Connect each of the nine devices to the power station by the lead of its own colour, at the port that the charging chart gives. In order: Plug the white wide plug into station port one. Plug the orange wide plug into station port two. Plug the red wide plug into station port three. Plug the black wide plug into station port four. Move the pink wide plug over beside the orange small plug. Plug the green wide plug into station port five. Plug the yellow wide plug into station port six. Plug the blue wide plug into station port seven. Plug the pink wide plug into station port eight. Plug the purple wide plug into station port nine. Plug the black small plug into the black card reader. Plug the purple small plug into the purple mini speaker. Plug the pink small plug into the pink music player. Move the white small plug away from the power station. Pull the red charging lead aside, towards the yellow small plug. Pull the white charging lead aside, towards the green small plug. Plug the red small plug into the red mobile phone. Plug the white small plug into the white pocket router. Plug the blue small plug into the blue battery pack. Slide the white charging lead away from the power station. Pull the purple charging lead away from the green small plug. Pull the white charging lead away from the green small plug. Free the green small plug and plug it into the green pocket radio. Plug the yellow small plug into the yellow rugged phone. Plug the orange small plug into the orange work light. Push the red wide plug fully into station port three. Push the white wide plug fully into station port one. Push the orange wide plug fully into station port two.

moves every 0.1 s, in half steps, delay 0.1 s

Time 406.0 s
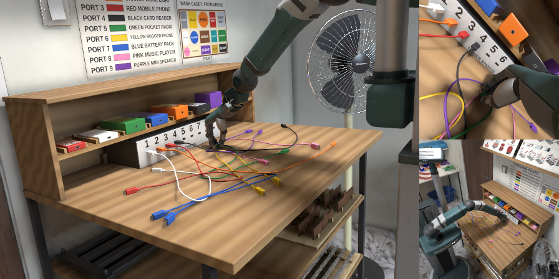C515 R499580536498600502427498568005t515536625i524557625m506556626e574473471

R504504501481548537500
R506504499484546541500
R507504497487544546500
R505506497491540549500
R503508497494536554500
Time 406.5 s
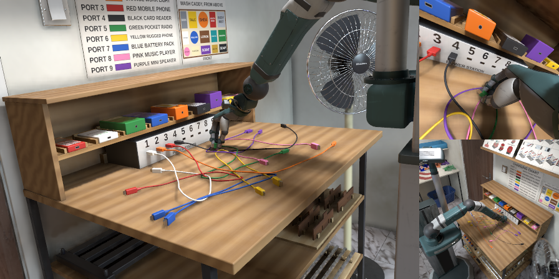C515 R498580536463593496462489592005t514537625i524557626m506557625e575471472

R501510496495532556500
R499512496498526559500
R495512497502520560500
R489514495503514556500
R482510496503508548500
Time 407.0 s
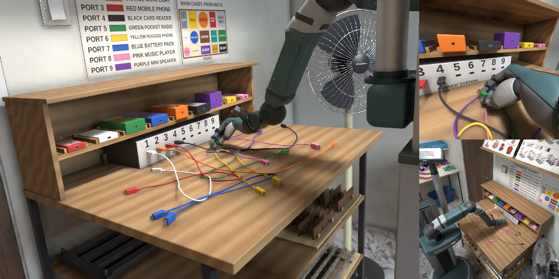C515 R496580536423563508492478597005t515537625i525558626m506557625e573481473

R478508499501504531500
R475506500499500514500
R484504500499500506500
hold
hold
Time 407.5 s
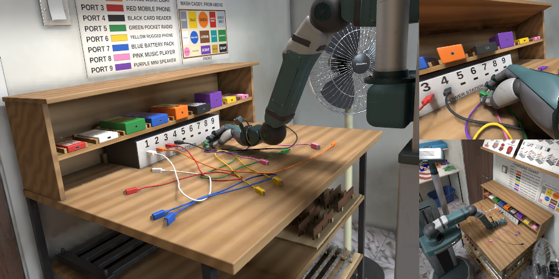C515 R491580536412547511499476597005t515537625i525558626m506557625e571489473

R498502500500500500500
hold
hold
hold
hold
